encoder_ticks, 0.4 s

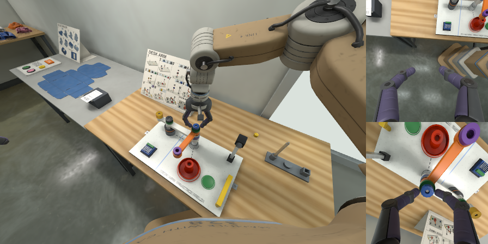R joints 108 10 -115 82 -71 20 87, 435 -150 997, 0 -1 -100, 26 96 -1, 31, tips 0 -24 146, 0 24 147. L joints 150 61 -118 114 -84 32 -166, 358 358 1189, 23 -19 -95, -64 -77 0, 50, tips 0 34 146, 0 -33 147. Torso joints 562. Base. Head -13 49. Camera 94 -15 1429, 64 -15 -75, -22 -98 0
3279,2160,738,2983,1243,2275,3039,31,0,-24,146,0,24,147,3760,2737,703,3350,1089,2408,155,50,0,34,146,0,-33,147,562,0,0,2048,1903,2602

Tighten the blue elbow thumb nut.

3288,2157,721,2988,1259,2284,2928,38,0,-28,146,0,27,147,3760,2737,703,3350,1089,2408,155,50,0,34,146,0,-33,147,562,0,0,2048,1904,2602
